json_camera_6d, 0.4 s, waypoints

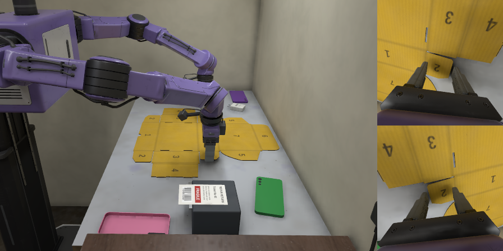R 67 84 1024, -1 80 60, 0 -60 80, 59. L 66 -60 1323, -1 97 25, 0 -25 97, 60. Base. Camera 548, 1 -90 -43
{"right": {"position": [0.067, 0.084, 1.024], "rotation": [-1.000, -0.008, -0.006, 0.000, -0.597, 0.802], "gripper": 0.059}, "left": {"position": [0.066, -0.060, 1.323], "rotation": [-1.000, -0.010, -0.002, 0.000, -0.252, 0.968], "gripper": 0.060}, "base": [0.000, 0.000, 0.000]}

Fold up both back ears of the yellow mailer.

{"right": {"position": [0.066, 0.081, 1.029], "rotation": [-1.000, -0.006, -0.006, 0.000, -0.697, 0.717], "gripper": 0.059}, "left": {"position": [0.066, -0.058, 1.318], "rotation": [-1.000, -0.006, -0.001, 0.000, -0.123, 0.992], "gripper": 0.059}, "base": [0.000, 0.000, 0.000]}
